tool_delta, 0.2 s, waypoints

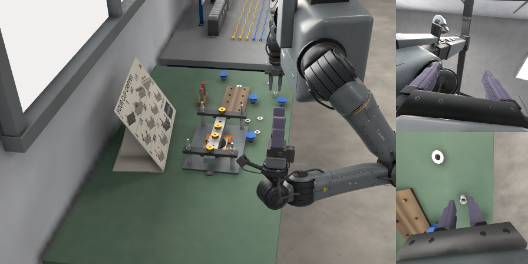R 298 1147 2018, 0 100 0, 98 0 -20, 28. L 177 713 1102, 8 -95 31, -13 -32 -94, 94. Base. Camera 1191, -2 56 83, 100 4 0

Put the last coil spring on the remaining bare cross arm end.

R500500500500500500500 L500500500 B500500500
